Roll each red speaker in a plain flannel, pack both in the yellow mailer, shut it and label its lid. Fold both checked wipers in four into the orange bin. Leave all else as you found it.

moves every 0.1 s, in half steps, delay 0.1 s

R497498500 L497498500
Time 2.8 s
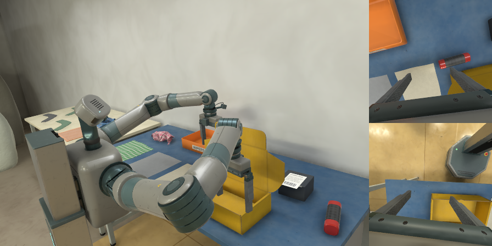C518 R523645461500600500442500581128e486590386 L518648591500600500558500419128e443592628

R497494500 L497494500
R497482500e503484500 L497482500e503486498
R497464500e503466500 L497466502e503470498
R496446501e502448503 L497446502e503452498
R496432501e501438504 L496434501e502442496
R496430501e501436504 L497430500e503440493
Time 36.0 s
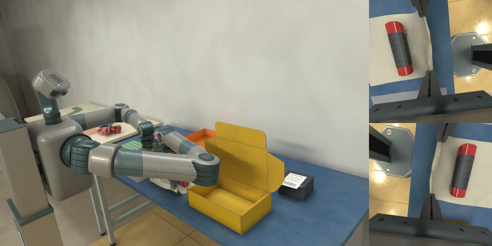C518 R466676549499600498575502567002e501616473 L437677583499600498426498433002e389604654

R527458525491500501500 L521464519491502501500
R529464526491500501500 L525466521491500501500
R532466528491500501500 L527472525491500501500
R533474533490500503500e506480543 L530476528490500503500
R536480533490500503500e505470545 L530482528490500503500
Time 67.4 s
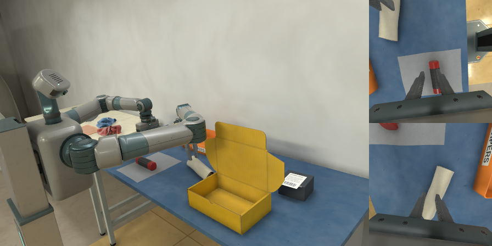C518 R492666602509599487584500555032e495598526 L432658628500600500425500433039e360592673

hold
hold
hold
hold
hold
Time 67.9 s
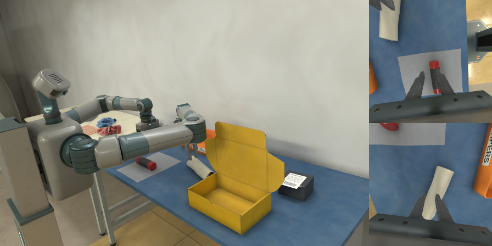C518 R491666602509599487584500555032e495598526 L432658628500600500425500433039e360592673

hold
R479494498503498500500 L483498507
R458488500504496502504 L466500514
R428482502506492505500e499494498 L444502525
R406478506509490506500e500492503 L428506529e429504528
R391480506510488507500 L417508532
R387484504510488507503 L415512529500500500503
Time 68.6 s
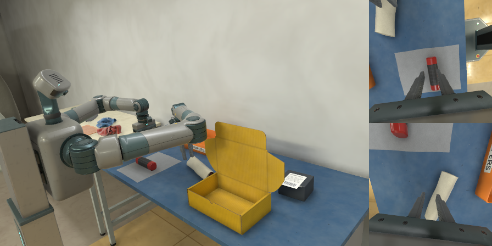C518 R483664602507599490582500557036e495597526 L425659631500600500425500433039e353593676

R387488504511486509500 L414516524
R387492504510488510500 L416520520
R388496501509488509500 L418520516
R387498500507490507500 L420522512
R386502498 L419524506
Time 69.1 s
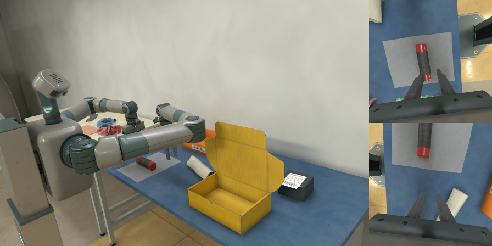C518 R460662603502600498577500564039e494597528 L408662636501600500425501433042e336595681

R384508496502496503503 L415528501
R384516496 L410534495
R383524495 L410540491
R388530494501500502500 L419546489e435520502
R391536492 L432550487
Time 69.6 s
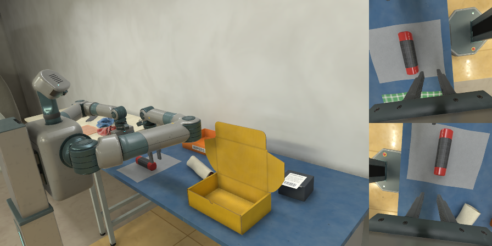C518 R437664603501600500574500567042e490600537 L391669636501600500426500433042e320599682

R404540490 L456552490
R415546487 L475552493
R434554486 L489550495
R448562485e477540526 L498542497
R462560488 L498528497
